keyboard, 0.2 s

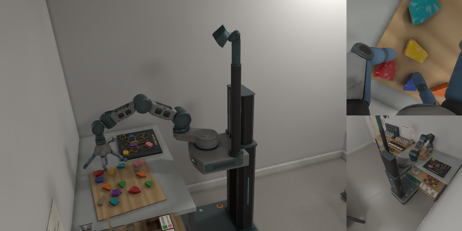R -495 976 1509, 0 100 0, 17 0 -98, 48, tips 0 -33 158, 124 0 138, 0 34 158, -124 0 138. Base. Camera 1042, -3 41 91, 100 8 0

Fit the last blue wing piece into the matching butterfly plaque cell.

> a15 f2 s40 q10 x1
